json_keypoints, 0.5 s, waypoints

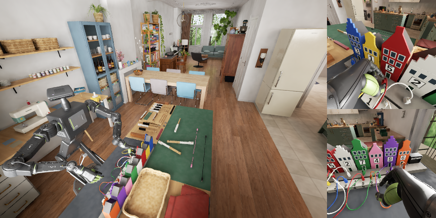R 517 -284 115, 28 54 -79, 90 -44 1, 10, tips 15 29 124, 15 65 125, 6 44 74, -10 40 66, -21 39 60. L 665 -27 78, 47 -42 -78, -65 -76 2, 10, tips 15 -29 124, 15 -64 125, 7 -44 74, -10 -40 66, -22 -39 59. Base. Camera 1183 -753 1077, -27 82 -51, 95 30 -2
{"right": {"points": [484.1, -349.9, 209.6, 503.9, -277.8, 114.5, 530.8, -291.1, 114.8], "thumb": [14.9, 29.2, 124.2], "index": [15.3, 64.6, 125.1], "middle": [6.3, 43.8, 73.8], "ring": [-9.9, 40.1, 66.3], "little": [-21.0, 38.9, 59.9]}, "left": {"points": [609.2, 23.0, 171.4, 655.4, -38.2, 78.0, 674.7, -15.7, 77.4], "thumb": [14.8, -29.4, 124.2], "index": [15.0, -64.4, 125.3], "middle": [6.6, -43.7, 73.7], "ring": [-9.8, -40.1, 66.2], "little": [-21.6, -39.3, 59.3]}, "base": [0.0, 0.0, 0.000]}

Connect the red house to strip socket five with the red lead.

{"right": {"points": [484.2, -350.1, 209.5, 504.0, -278.0, 114.3, 531.0, -291.3, 114.7], "thumb": [14.4, 29.3, 124.0], "index": [15.2, 64.4, 125.1], "middle": [6.1, 44.0, 73.3], "ring": [-9.9, 40.2, 65.7], "little": [-20.8, 38.8, 59.9]}, "left": {"points": [611.1, 21.0, 172.1, 660.0, -37.1, 78.6, 673.8, -21.0, 78.2], "thumb": [14.9, -35.3, 124.3], "index": [16.1, -58.5, 125.4], "middle": [6.6, -43.6, 73.8], "ring": [-9.9, -40.8, 65.9], "little": [-21.4, -39.3, 59.4]}}
